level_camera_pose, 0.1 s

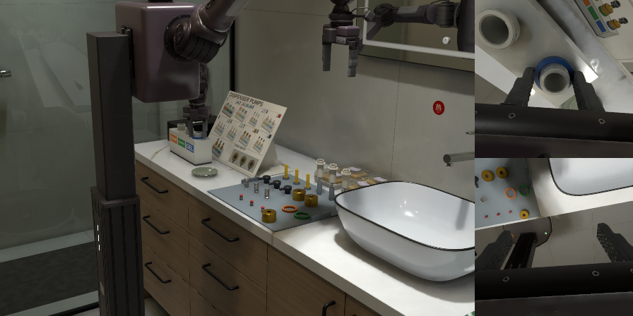R 283 247 1658, 0 100 0, 44 0 -90, 110. L -162 626 2387, 0 100 0, 95 0 -33, 50. Base. Camera 746, 0 29 96, 100 0 0
R571562664500600500544500410110 L459657847500600500595500467050 B500500500

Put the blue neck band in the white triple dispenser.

L459657847500600500595500467063
